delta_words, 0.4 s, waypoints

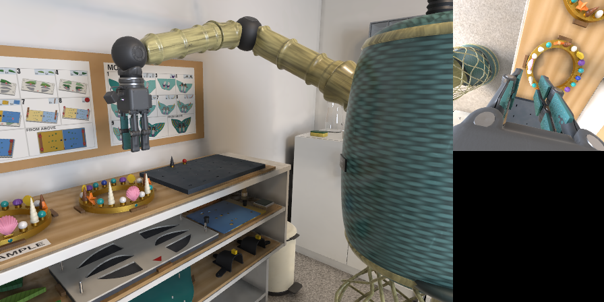R -248 147 774, 0 100 0, -72 0 69, 34. Base. Camera 1162, 0 21 98, 100 0 0

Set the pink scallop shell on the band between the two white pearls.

R up 2 ccw 1 B500500500
